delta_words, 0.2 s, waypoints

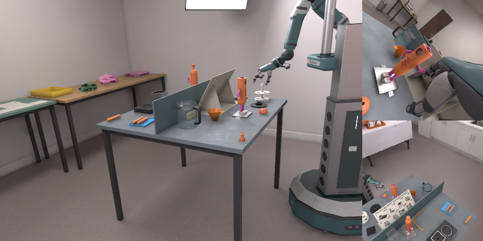R 508 327 1725, -29 95 13, -96 -28 -7, 47, tips 15 4 124, 15 89 125, 6 43 74. Base. Camera 536, -2 31 95, 100 7 0

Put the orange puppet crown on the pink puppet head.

R right 0 tipaway 0i500500500m500500500 B497500500
